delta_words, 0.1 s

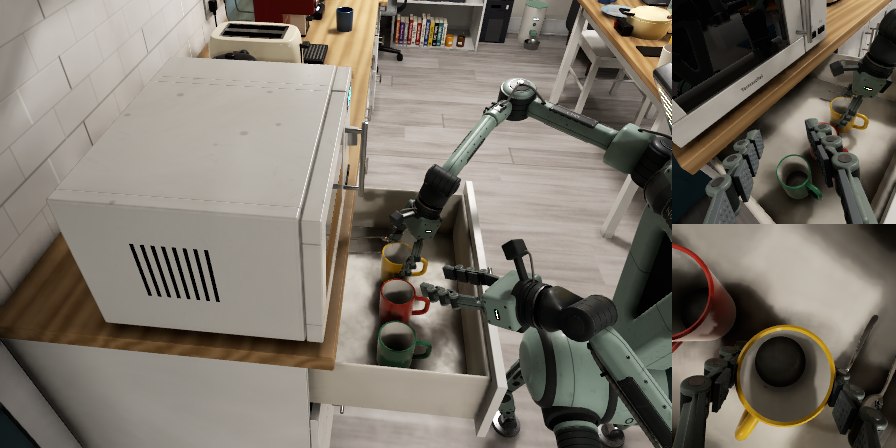R 155 858 823, -33 94 -10, -29 0 96, 74. L 187 622 551, -59 47 66, 75 0 67, 48. Camera 1631, 1 67 75, 100 -1 0

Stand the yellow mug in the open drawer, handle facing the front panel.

R down 4 close 10 L right 0
